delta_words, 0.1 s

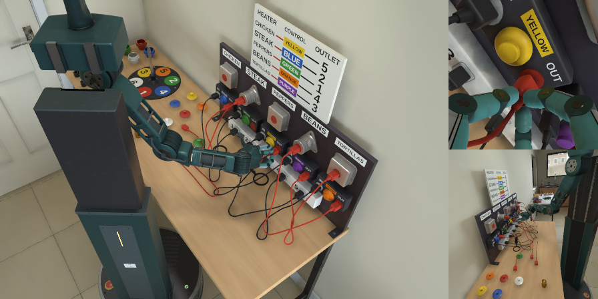R 195 1123 1020, 74 40 54, 67 -46 -58, 11, tips 0 -14 152, 8 5 150, -15 9 152. Base. Camera 1308, 1 73 68, 100 -1 0

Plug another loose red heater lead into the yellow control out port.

R right 7 away 7 tipaway 0 close 11t500505498i497498499m508496496 B500500500
